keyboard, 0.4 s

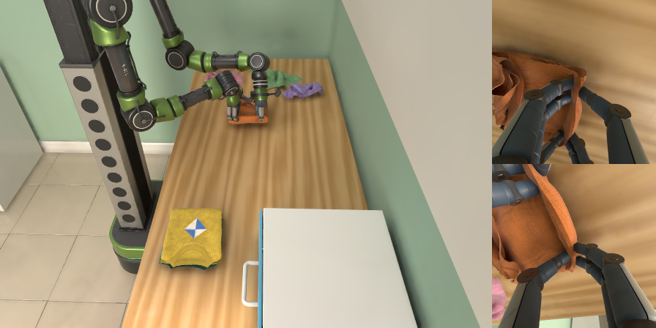R -58 942 1334, 1 100 10, -32 10 -94, 3, tips 0 -13 146, 12 7 147, -12 7 147. L 50 943 1335, 1 99 10, 6 10 -99, 3, tips 0 13 146, 12 -7 147, -12 -7 147. Base. Camera 1765, -1 67 74, 100 1 0

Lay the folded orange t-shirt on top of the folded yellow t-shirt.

R> r21 w3 k2 e1 x3 L> r21 w2 k2 q1 x3
